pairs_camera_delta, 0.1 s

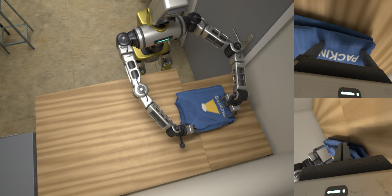R 309 211 1186, 79 13 60, -60 37 71, 3. L 519 67 1245, -2 39 92, 24 90 -37, 110. Base. Camera 1223, 3 -38 -93

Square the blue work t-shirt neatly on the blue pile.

R: position x=-1 y=-1 z=-4 rotation rx=+0.0 ry=+0.0 rz=+0.0 grip=-3 | L: position x=-1 y=+1 z=+5 rotation rx=+0.9 ry=-0.2 rz=+0.3 grip=+1 | base forward=+0 left=+0 turn_left=+0.0
